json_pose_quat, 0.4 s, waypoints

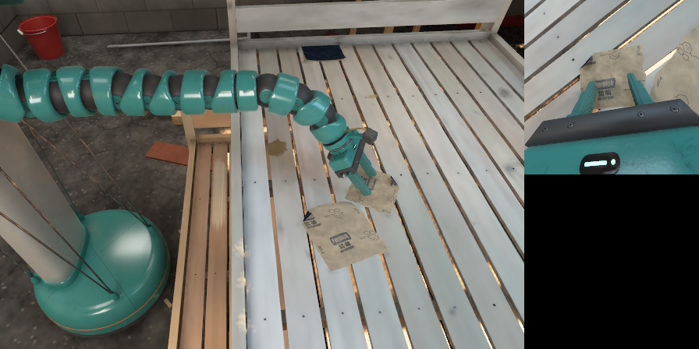R 945 -261 472, 58 -27 -77, -43 -90 0, 55. Camera 661 -841 1144, 3 68 -73, 100 -6 -1
{"arm": {"position": [0.945, -0.261, 0.472], "rotation": [0.075, 0.917, -0.207, 0.334], "gripper": 0.055}}

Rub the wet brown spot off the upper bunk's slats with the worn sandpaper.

{"arm": {"position": [0.946, -0.261, 0.463], "rotation": [0.074, 0.916, -0.207, 0.334]}}
